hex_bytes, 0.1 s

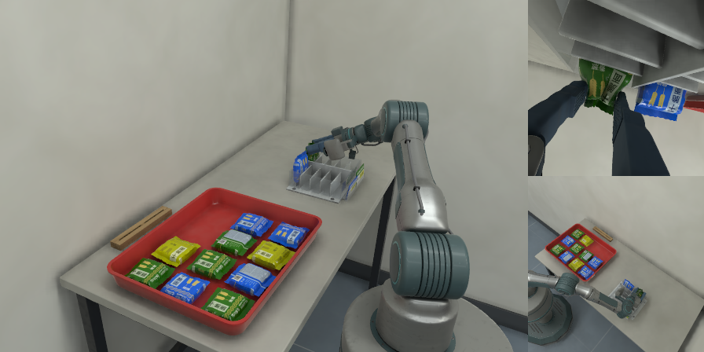R 181 672 1499, -84 45 31, -37 -5 -93, 46. Base. Camera 770, 1 46 89, 100 -2 0

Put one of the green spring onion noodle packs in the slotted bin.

8058108047FA80F8107F0800800800
